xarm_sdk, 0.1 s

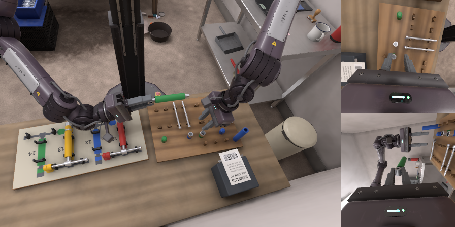R 437 14 1011, -1 98 21, -1 21 -98, 17. L 504 206 916, 0 -28 -96, -100 0 0, 33. Base. Camera 754 -50 1522, -44 21 -87, 23 97 11
right.set_servo_cartesian([437.2, 13.6, 1010.9, -77.8, 0.2, 0.4])
right.set_gripper_position(131)
left.set_servo_cartesian([504.2, 205.5, 916.3, 179.8, -16.4, -90.0])
left.set_gripper_position(253)
base.move(0.0, 0.0, 0.0)

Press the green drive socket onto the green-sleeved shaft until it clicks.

right.set_servo_cartesian([437.2, 13.1, 1011.4, -77.6, 0.2, 0.4])
right.set_gripper_position(0)
left.set_servo_cartesian([515.6, 211.9, 900.9, 179.8, -3.9, -90.0])
base.move(0.0, -0.1, 0.0)
